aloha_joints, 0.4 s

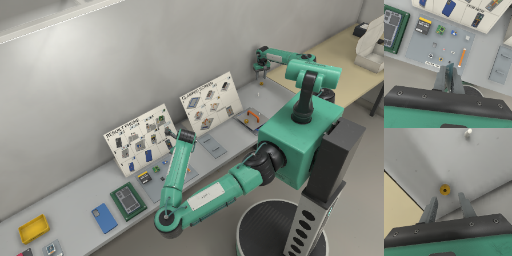R joints 78 54 -93 45 -86 77 -157, 667 -645 64, -1 0 -100, 55 84 0, 45. L joints 65 74 -59 135 -111 86 -123, 485 330 235, 41 0 -91, -1 -100 0, 11. Torso joints 650. Base. Camera -288 865 1357, 54 -45 -71, -71 -70 -9
[1.135, 1.297, -1.033, 2.348, -1.933, 1.505, -2.150, 0.10, 1.367, 0.950, -1.617, 0.782, -1.503, 1.344, -2.735, 0.41, 0.650, 0.000, 0.000, 0.000]

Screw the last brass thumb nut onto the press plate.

[1.135, 1.297, -1.032, 2.348, -1.933, 1.505, -2.150, 0.09, 1.301, 0.940, -1.612, 0.761, -1.491, 1.284, -2.750, 0.41, 0.650, 0.000, 0.000, 0.000]
